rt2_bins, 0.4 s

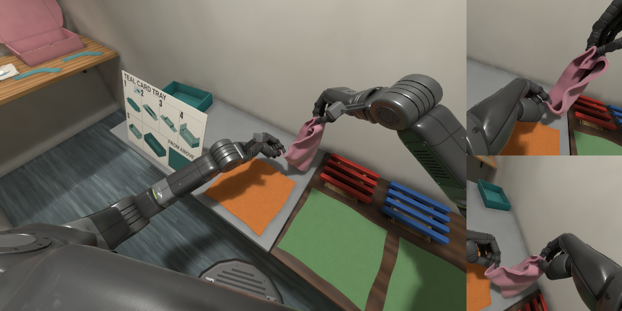R 523 -122 1079, 22 10 -97, 89 40 24, 0, tips 18 46 121, 21 61 126, 4 57 125, -13 53 122, -27 54 110. L 486 -38 941, 12 -78 -61, -99 -11 -5, 0, tips 16 -53 119, 26 -56 125, 4 -51 123, -12 -50 122, -27 -52 109. Base. Head 14 52. Camera 67 18 1443, 59 15 -79, 24 -97 0

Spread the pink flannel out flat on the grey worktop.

0 127 124 127 128 128 130 255 128 128 128 128 128 128 128 128 128 128 128 128 128 128 128 137 138 144 169 127 126 255 128 128 128 128 128 128 128 128 128 128 128 128 128 128 128 128 128 128 128 128
